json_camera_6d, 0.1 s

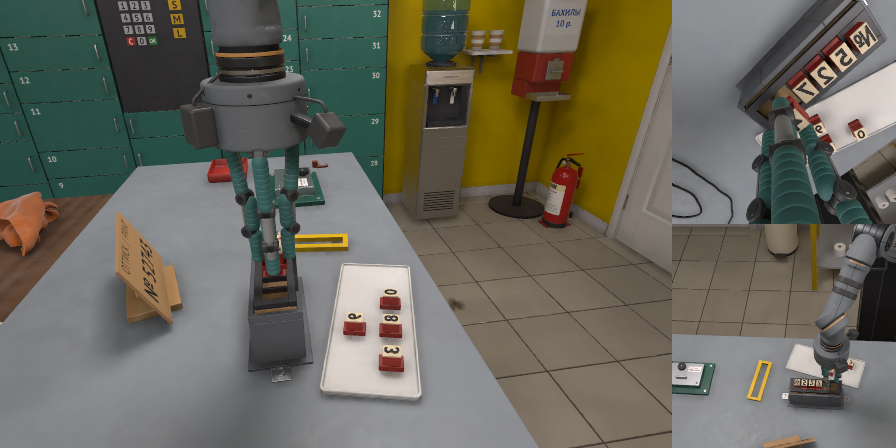R -75 35 488, 3 89 46, -12 -45 88, 26. Camera 1265, -2 -89 -45
{"arm": {"position": [-0.075, 0.035, 0.488], "rotation": [-0.992, 0.081, -0.098, -0.124, -0.452, 0.883], "gripper": 0.026}}

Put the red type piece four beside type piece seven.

{"arm": {"position": [-0.076, 0.041, 0.489], "rotation": [-0.989, 0.082, -0.125, -0.149, -0.450, 0.881], "gripper": 0.021}}
